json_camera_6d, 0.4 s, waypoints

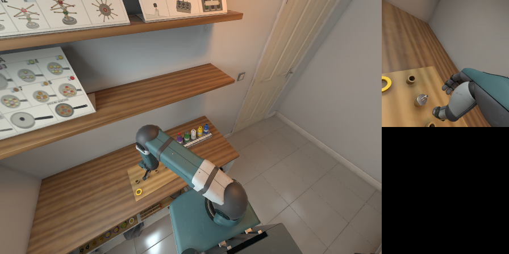R -334 319 959, 0 65 76, -83 -42 36, 44, tips 15 18 124, 21 77 125, 4 76 125. Base. Camera 1059, 0 -65 -76
{"arm": {"position": [-0.334, 0.319, 0.959], "rotation": [-0.551, 0.638, -0.539, -0.835, -0.420, 0.356], "gripper": 0.044, "thumb": [0.015, 0.018, 0.124], "index": [0.021, 0.077, 0.125], "middle": [0.004, 0.076, 0.125]}, "base": [0.000, 0.000, 0.000]}

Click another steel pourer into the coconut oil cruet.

{"arm": {"position": [-0.352, 0.356, 0.969], "rotation": [-0.514, 0.655, -0.554, -0.858, -0.391, 0.333], "gripper": 0.044, "thumb": [0.015, 0.017, 0.124], "index": [0.021, 0.077, 0.125], "middle": [0.005, 0.076, 0.125]}, "base": [0.000, 0.000, 0.000]}
